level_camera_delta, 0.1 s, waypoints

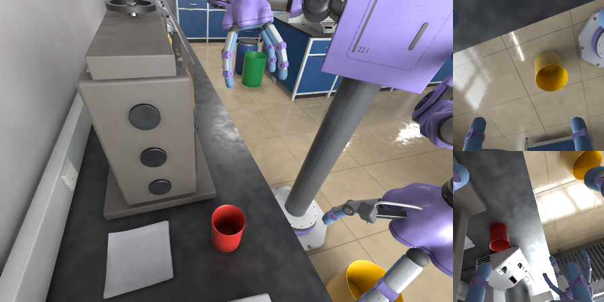R 92 233 594, 22 94 -24, 68 -33 -65, 175, tips 0 -99 181, 95 0 181, 0 95 181, -95 0 181. L 319 384 151, 0 100 0, -67 0 74, 195, tips 0 110 179, 110 0 179, 0 -110 179, -110 0 179. Camera 569, 5 67 74, 100 -8 0

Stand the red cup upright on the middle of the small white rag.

R507522463486498490510t500497498i508500498m500508498r492500498 L500500500500500500500
